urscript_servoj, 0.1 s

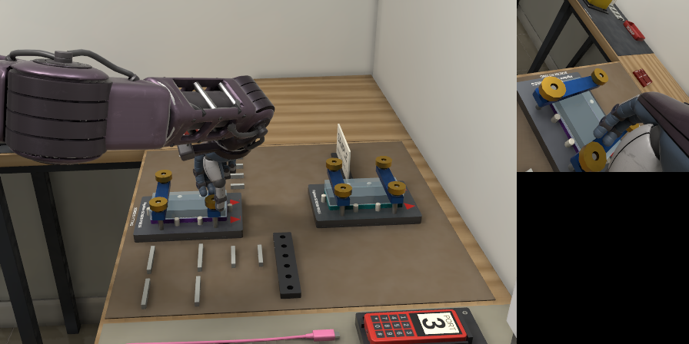R joints 95 62 -112 95 128 -57 -75, 451 -222 70, 0 -1 -100, -1 100 -1, 36, tips 13 15 105, 20 63 105, 5 63 105, -8 33 56, -18 33 50. Torso joints 617. Base. Camera 190 -968 537, 36 80 -48, 91 -42 -2
servoj([1.6528, 1.0891, -1.9510, 1.6556, 2.2318, -0.9965, -1.3081])
rq_move(142)
set_thumb([0.013, 0.015, 0.105])
set_index([0.020, 0.063, 0.105])
set_middle([0.005, 0.063, 0.105])
set_ring([-0.008, 0.033, 0.056])
set_little([-0.018, 0.033, 0.050])
set_torso([0.617])
set_base([0.000, 0.000, 0.0000])

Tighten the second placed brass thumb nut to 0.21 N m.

servoj([1.6441, 1.0890, -1.9509, 1.6530, 2.2297, -0.9899, -1.3132])
rq_move(143)
set_middle([0.005, 0.064, 0.105])
set_base([0.000, 0.000, -0.0001])
